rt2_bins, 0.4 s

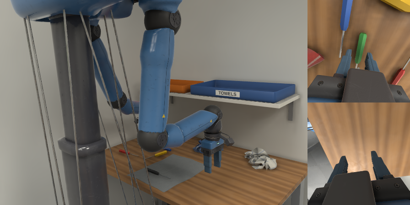R 330 -230 122, 0 0 -100, 100 0 0, 59. L 529 349 36, 0 0 -100, -100 -4 0, 36. Camera -565 -805 623, 69 69 -20, 70 -71 -5

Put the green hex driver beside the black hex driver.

0 128 128 128 128 128 128 95 128 128 114 128 128 128 167
